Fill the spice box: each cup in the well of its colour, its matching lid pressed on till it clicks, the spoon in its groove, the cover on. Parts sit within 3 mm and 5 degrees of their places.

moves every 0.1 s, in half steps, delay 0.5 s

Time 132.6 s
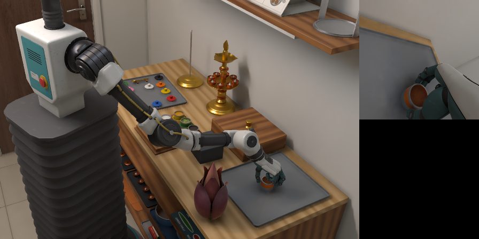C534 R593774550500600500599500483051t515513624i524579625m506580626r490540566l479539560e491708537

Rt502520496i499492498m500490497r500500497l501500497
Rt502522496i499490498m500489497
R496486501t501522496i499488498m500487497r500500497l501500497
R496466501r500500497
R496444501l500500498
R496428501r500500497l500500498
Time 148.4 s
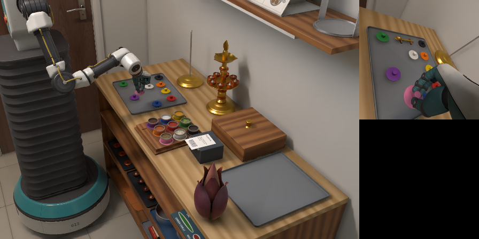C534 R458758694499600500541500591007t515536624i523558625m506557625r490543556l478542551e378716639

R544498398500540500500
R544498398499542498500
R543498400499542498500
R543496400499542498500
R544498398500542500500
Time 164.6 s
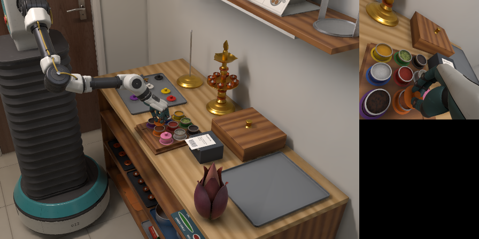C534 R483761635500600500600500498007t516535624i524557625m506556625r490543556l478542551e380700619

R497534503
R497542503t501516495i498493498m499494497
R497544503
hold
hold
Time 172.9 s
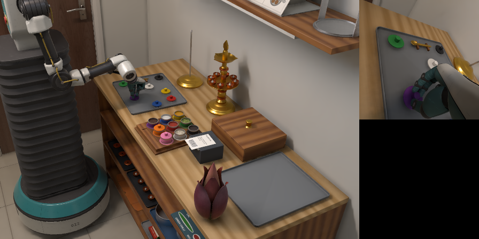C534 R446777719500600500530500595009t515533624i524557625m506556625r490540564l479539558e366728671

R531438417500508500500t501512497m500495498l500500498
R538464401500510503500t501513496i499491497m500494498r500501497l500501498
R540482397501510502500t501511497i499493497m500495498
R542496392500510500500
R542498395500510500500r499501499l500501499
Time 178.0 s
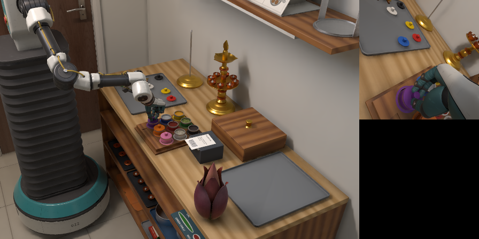C534 R475767650500600500552500586007t515533624i524557625m506554624r490543556l478542551e388699623

R523454578500526500500t500497500i499506500r500499505l501498506
R529472607500534500500m500502500r500499503
R533486617499538498500r500500502l500500503
R535494620499540498500r500500502l500500502
R537494619500542500500r500500502l500500502
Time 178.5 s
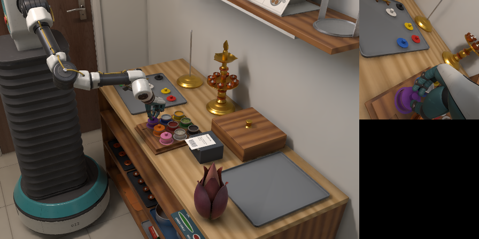C534 R476763651500600500553500585023t515526624i525565625m506563625r490542558l478541552e387697621

R536496617500542500500r500500502
R534498619499542498500r500500502
R533504617497540500500r500500502l501500501
R533510617497540500500r500500502
R532524610499538498500
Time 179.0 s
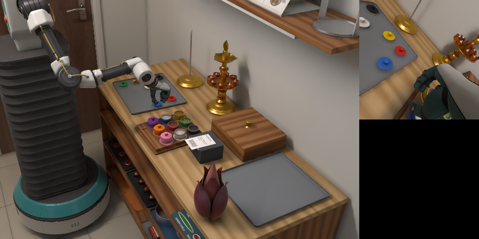C534 R483758677500600500576500565029t515525624i523568625m506568625r490541562l478540558e389714645

R527536596499532498500
R517542565499522498500
R508538533499512498500
R501524510
hold
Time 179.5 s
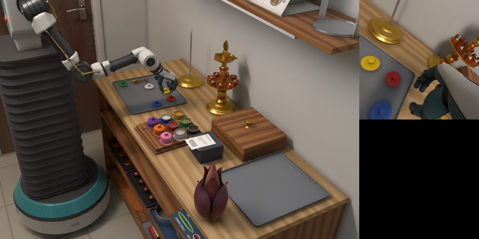C534 R492759706499600500594501535028t515525624i523568625m506568625r490540566l479539559e393718681

hold
hold
hold
hold
hold
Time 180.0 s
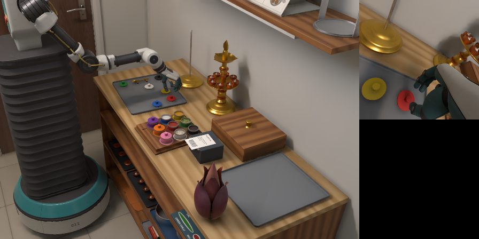C534 R495768718500600500598500521028t515525624i523568625m506568625r490541566l479539560e395716691

R496498498
hold
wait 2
R496516501
R494538500
R493548501
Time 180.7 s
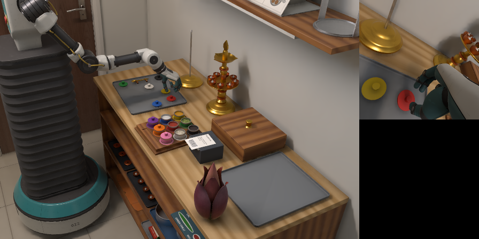C534 R495768718500600500598500522028t515525624i523568625m506568625r490541566l479539560e394716691

R497538500
R498522501
hold
hold
hold
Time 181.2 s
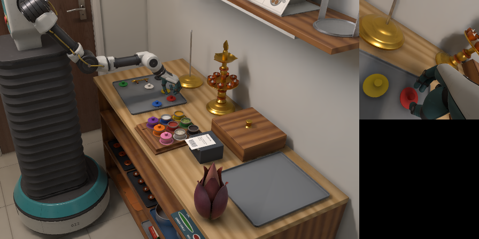C534 R494774718500600500598500522028t515525624i523568625m506568625r490541566l479539560e394716691

hold
Rt500504500i500495500m500495500
hold
Rt500504500
Rt500504500i500495500m500495500
Ri500495500
Rt500503500i500495500m500495500
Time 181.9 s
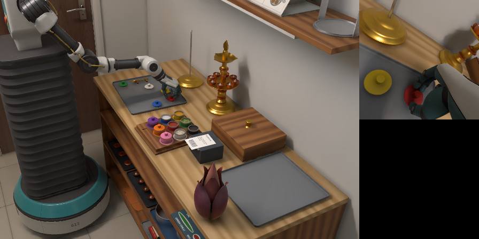C534 R494778718500600500598500521028t515525624i523568625m506568625r490541566l479539560e395715692

Rt500504500i500495500m500495500
Ri500495500m500495500
Rt500499500i500495500m500495500
Rt500503499i500498499m500499499
Rt501511497i499496498m500497498r500500498l500500498
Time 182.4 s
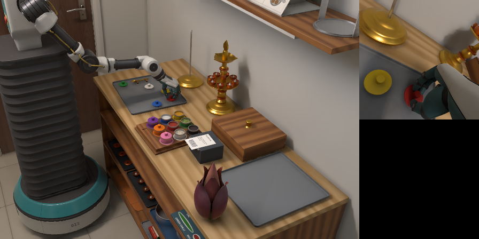C534 R494778718500600500598500522014t515531624i524560625m506560625r490541566l479539560e395715692

Rt501518494i499495497m500495496r500500497
R497494500t502518494i498493497m499493496l500500497
R497476500i498492497m499492496r500500497
R497454497t501515495i498491497r500500497l501500498
R498428483m500492497l501501498
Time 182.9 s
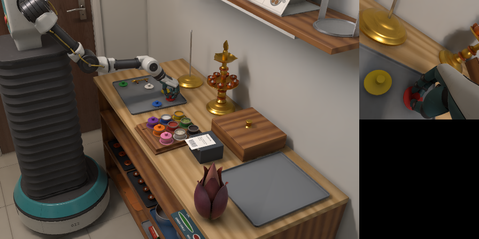C534 R495778718500600500598500522010t515531624i524556626m506556625r490541566l479539560e395715692

R499414462500502500500r500500497l501501498
R501416433500504500500
R501438412t501516495r500501497l500500498
R502464395500504500500
R502482387500504500500r499501498l500500498
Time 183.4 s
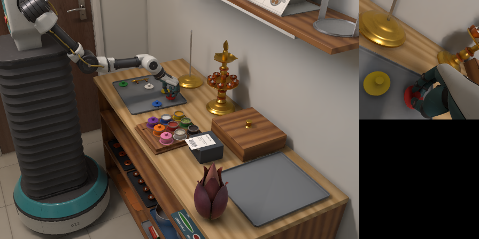C534 R494772717500600500598500522007t515534624i524556625m506556624r490540561l479540556e394717690

R503494384500506500500
R503496384500506500500
R502496387500506500500r500501499l500501499
R502494387500504500500
R502496387500504500500
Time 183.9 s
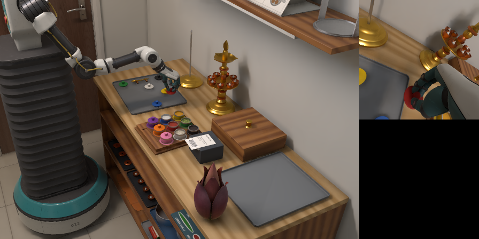C534 R495758698500600500598500519007t515534624i524556625m506556625r491541558l479540553e394718672

R501498385498504501500
R501502388500506500500
R502502398
R500506423499504498500
R501506452
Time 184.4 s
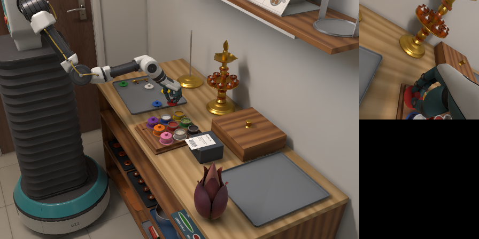C534 R497758669500600500599500515007t515534624i524556625m506556625r490542556l478541552e394713650

R497506479
R499500493
hold
hold
R497496503
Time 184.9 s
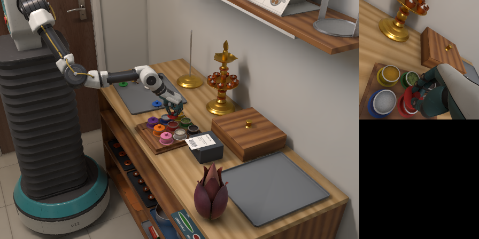C534 R498759645500600500599500511007t515534624i524556625m506556625r490542556l478541551e394706637

R497504503
R497520503
R500532503
R500532503
R500528503
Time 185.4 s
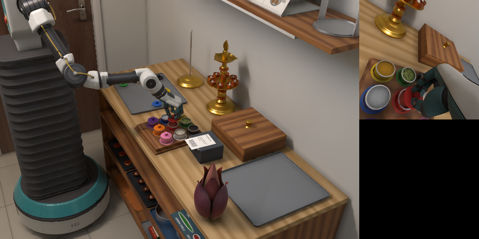C534 R499760643500600500599500511007t515534624i524556625m506556625r490542556l478541551e394706637

R497530503
R497530500
R496540501
R496544501
hold
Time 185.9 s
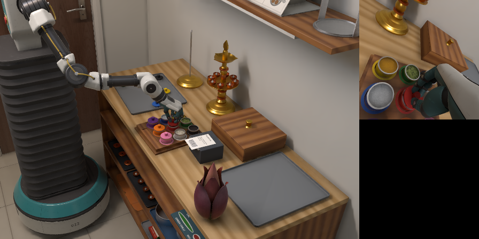C534 R499767643500600500599500511007t515534624i524556625m506556625r490542556l478541551e395708641

R496544501
hold
R496536501
R494522500
R494510500
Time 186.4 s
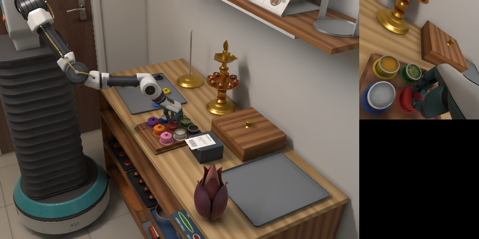C534 R499767643501600499599499511007t515534624i524555625m506555625r490542556l478541551e397708643

R496498501
R494490502
R494484502
R497480503
R497484503
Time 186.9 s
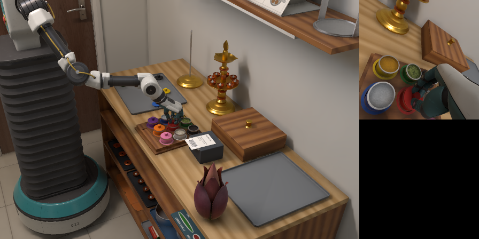C534 R499767643500600500599500511007t515533624i524555625m506555625r490542556l478541551e396708642

R497492503500500500500
hold
R498496501
hold
hold
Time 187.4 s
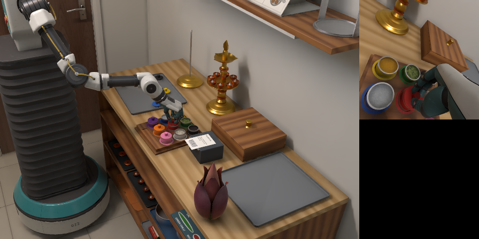C534 R499765643500600500599500511007t515534624i524556625m506555625r490542556l478541551e395708640

R498504501
R498510501
R497510503
hold
hold
hold
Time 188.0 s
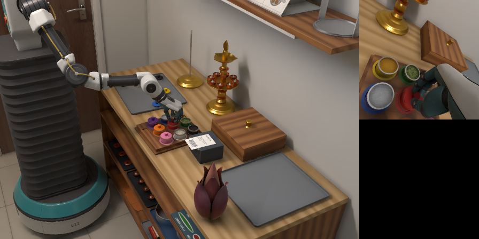C534 R499766643500600500599500511007t515534624i524556625m506555625r490542556l478541551e395708640

Rt501508497i499496498m500496498
R498500501t501500500i500500501m500499500
R498498501t500498500i500502500m500502500
R497494503t500496500i500504500m500504500
R497480503t500491500i501513500m500513500r500499502l500499501
R495460507t500491500i501514500m500514500r500499504l500499504
R486450533t500496500i500509500m500509500l500499503
R475454566i499502500m500502500r500499506l501498503
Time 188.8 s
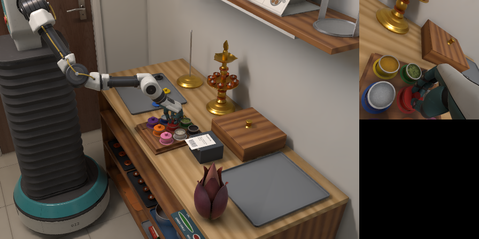C534 R499767643500600500599500511009t515532624i524556626m506556625r490542556l478541551e395708641

R466468595l501498503
R463480606500502500500r500499505
R461492611r500500502
R462496609r500500502l500500502
R462498609
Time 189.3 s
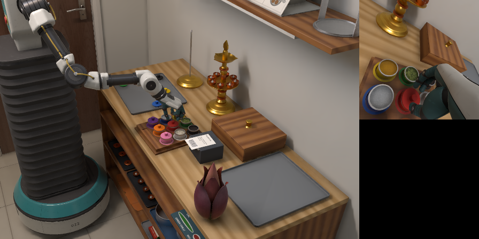C534 R497761647500600500599500511031t515524624i525570625m506570625r490541560l478540555e392708638

R462498609
R461502611500502500500l500501501
R462510609
R464526600
R471538586
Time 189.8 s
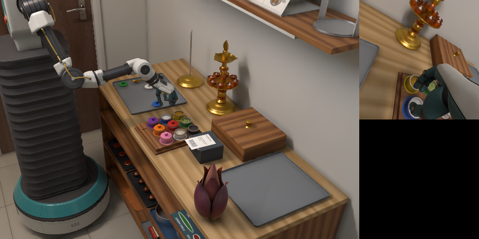C534 R488758673500600500600500510029t515525624i524568625m506569625r490540565l479538558e385719652

R479542558
R489534530
R495520510
R497506503
hold
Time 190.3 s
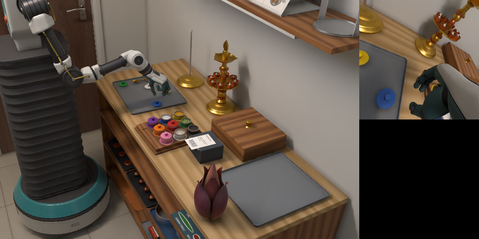C534 R479761698500600499600500509029t515525624i524568625m506569625r490540566l478539559e378725675

hold
R497510500
R497522500
R497536500
R498538501
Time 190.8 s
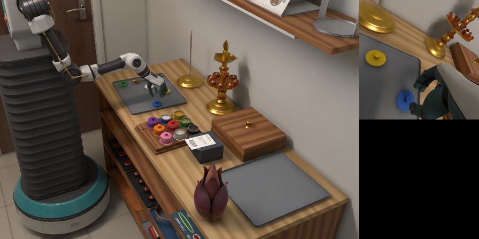C534 R477768704500600500600500509029t515525624i524568625m506569625r490540566l478539559e376726679

R496536501
R497524503
R497512503
R498502501
hold
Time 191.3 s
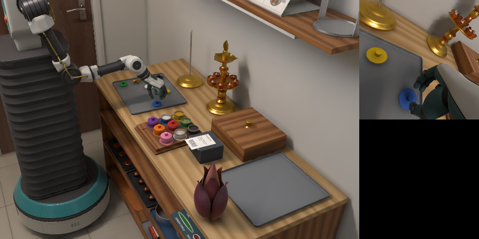C534 R477773704500600500600500509029t515525624i524568625m506569625r490540566l478539559e376726679

hold
hold
Rt500504500i500495500m500495500
hold
Rt500504500i500494500m500495500
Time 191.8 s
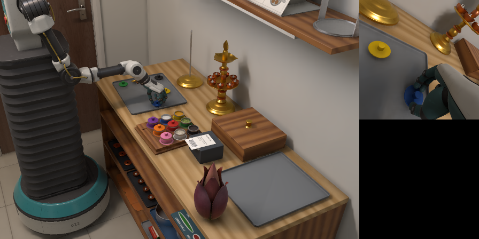C534 R476778704500600500600500509029t515525624i524568625m506568625r490540566l478539559e375726679

Rt500504500i500494500m500495500
Ri500494500m500495500
Rt500503500i500494500m500495500
Rt500504500i500493499m500495500
Ri500493499m500495500
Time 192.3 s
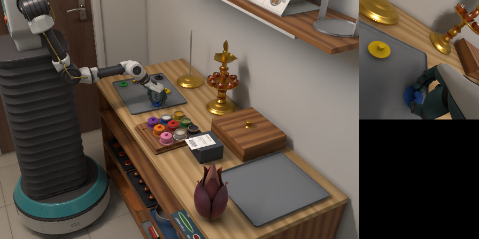C534 R476778704500600500600500509022t515528624i524565626m506564625r490540566l478539559e375726679

Rt499502500i499498499m500495500
Rt500503499i499497499m500499499
Rt501510497i498495498m500497498r500500498l501500498
Rt501516494i498492497m499494496r500500497
R498488501t502517494i498491497m499493496l501500497
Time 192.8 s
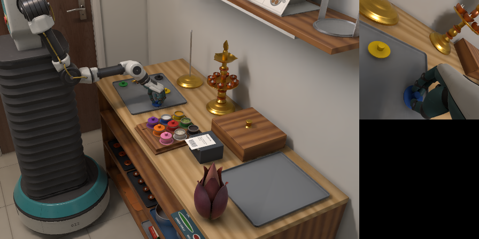C534 R476778704500600500600500509010t516532624i524557626m506558625r490540566l478539559e375726679

R498470501i498490497m499492497r500500497
R503446495r500500497l501500498
R507424481i498490496m500493497r500500497l500500498
R513416457r500500497l500500498
R518424432
R523446414t501516495r500501497l500501498
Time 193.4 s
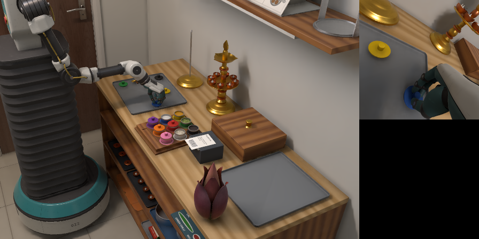C534 R476777704500600500600500509007t515535624i524557626m506556625r490540563l479539557e375726679

R527468403501498502500
R527486397
R527494394r499501498l500501498
R527500397
R527502405
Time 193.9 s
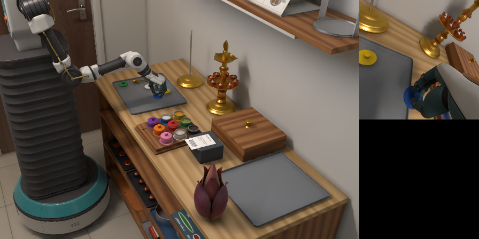C534 R480760694500600500600500509006t515534624i524556625m506555625r491540559l479539554e380724667

R521504421499498498500r500502499l500501499
R515506444
R508506469
hold
hold
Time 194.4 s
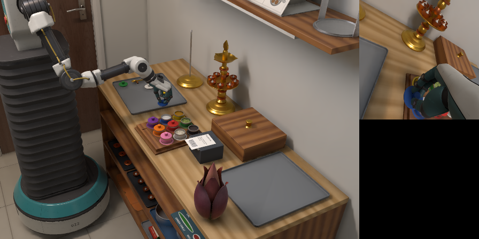C534 R487758669499600500600501510006t515534624i524556625m506555625r490541556l478541551e386715645

R497496503
hold
R497500500
R497512500
R496528501
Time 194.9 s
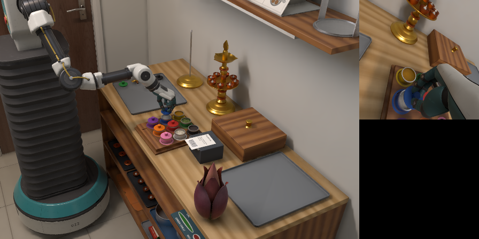C534 R490760658500600500599500511006t515534624i524556625m506555625r490543556l478542551e387712640

R496534501
R496530501
R498528501
R498530501
R497536500
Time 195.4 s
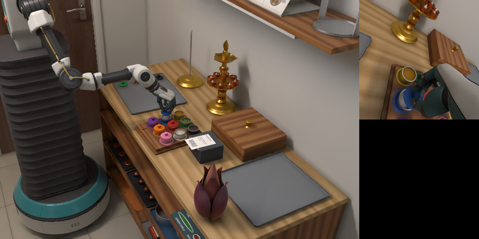C534 R490763658500600500599500511006t515534624i524556625m506555625r490543556l478542551e387713641

R497544500
R497546500
hold
hold
R494544500
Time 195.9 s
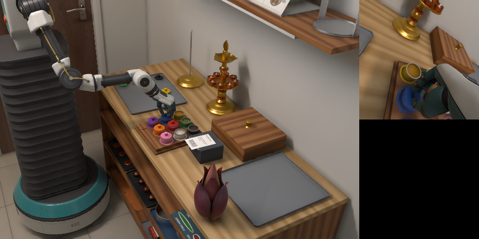C534 R490767658501600500599499511006t515534624i524555625m506555625r490543556l478542551e387714644

R494530500
R493516498
R494504500
R494494500
R493488501
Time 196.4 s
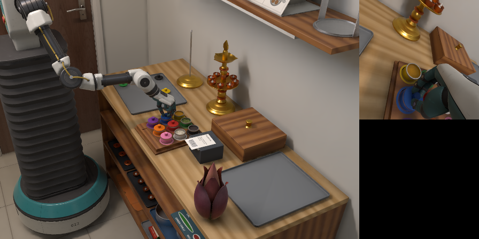C534 R490767658501600500599499511007t515533624i524555625m506554624r490543556l478542551e388714645

R496482501
hold
R497488503
hold
hold
